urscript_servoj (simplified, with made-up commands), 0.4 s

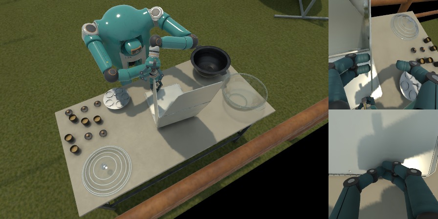R joints 84 15 -90 98 -122 75 18, 343 96 21, 17 7 -98, -3 -100 -8, 0, tips 0 -6 142, 12 6 144, -12 3 142. L joints 82 44 -44 117 -121 85 -27, 504 -1 339, 55 -40 -74, -39 -90 20, 46, tips 0 32 129, 12 -31 131, -12 -31 130. Torso joints 468. Base. Camera 1191 -214 1185, -48 21 -85, 41 91 0
right: servoj([1.4702, 0.2599, -1.5670, 1.7110, -2.1221, 1.3174, 0.3214])
right: rq_move(255)
right: set_thumb([0.000, -0.006, 0.142])
right: set_index([0.012, 0.006, 0.144])
right: set_middle([-0.012, 0.003, 0.142])
left: servoj([1.4378, 0.7637, -0.7735, 2.0467, -2.1113, 1.4803, -0.4641])
left: rq_move(162)
left: set_thumb([0.000, 0.032, 0.129])
left: set_index([0.012, -0.031, 0.131])
left: set_middle([-0.012, -0.031, 0.130])
set_torso([0.468])
set_base([0.000, 0.000, 0.0000])

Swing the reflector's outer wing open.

right: servoj([1.4621, 0.2587, -1.5813, 1.7049, -2.1268, 1.3155, 0.3192])
right: set_thumb([0.000, -0.007, 0.143])
right: set_middle([-0.012, 0.009, 0.145])
left: servoj([1.4873, 0.5204, -0.8303, 1.9589, -2.3230, 1.4583, -0.1637])
left: rq_move(163)
left: set_index([0.012, -0.030, 0.131])
left: set_middle([-0.012, -0.030, 0.130])
set_base([0.000, 0.000, -0.0004])
